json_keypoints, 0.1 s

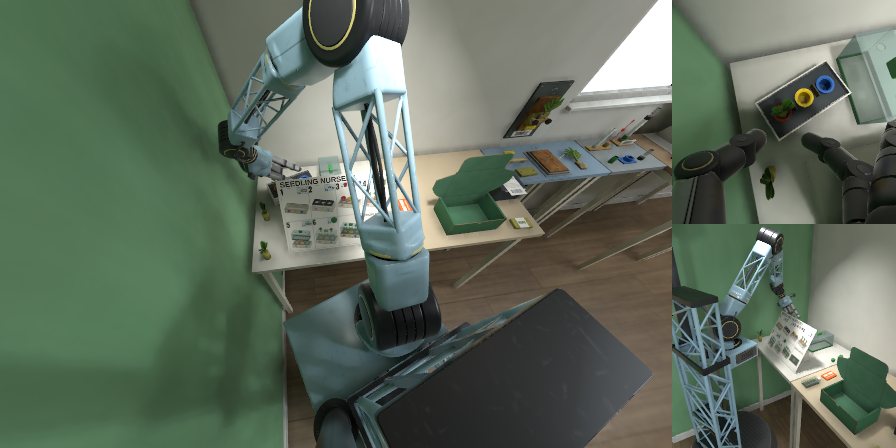R 745 99 195, 37 -26 -89, -57 -82 0, 43, tips 0 -34 175, 30 121 160, 0 32 178, -30 125 157. Base. Camera 3 171 843, 51 -26 -82, -46 -89 0
{"arm": {"points": [700.3, 130.2, 301.8, 763.1, 124.5, 195.0, 727.1, 73.1, 195.0], "thumb": [0.0, -34.0, 175.4], "index": [30.3, 121.4, 160.0], "middle": [0.0, 32.1, 178.0], "ring": [-30.3, 124.7, 157.0]}, "base": [0.0, 0.0, 0.000]}

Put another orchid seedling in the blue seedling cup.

{"arm": {"points": [667.8, 147.9, 290.4, 738.1, 147.8, 188.1, 709.9, 91.1, 188.4], "thumb": [0.0, -35.0, 175.2], "index": [30.3, 125.8, 155.7], "middle": [0.0, 32.6, 177.9], "ring": [-30.3, 124.6, 157.4]}, "base": [-0.1, 0.0, 0.000]}
